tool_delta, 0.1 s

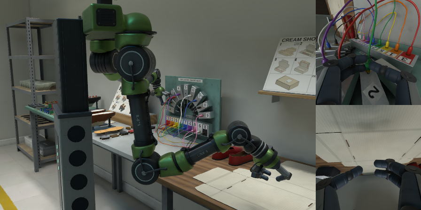R 411 440 981, 42 81 41, -70 0 72, 23, tips 0 -20 130, 12 20 130, -12 20 130. L 77 332 1992, 58 66 -48, -36 73 58, 3, tips 0 10 126, 12 -10 131, -12 -11 131. Base. Camera 564, 0 17 99, 100 1 0

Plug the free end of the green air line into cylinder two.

R500500500500500500501t500500500i500501500m500500500 L491500501500500500497t500483489i500516489m500518489 B500500500
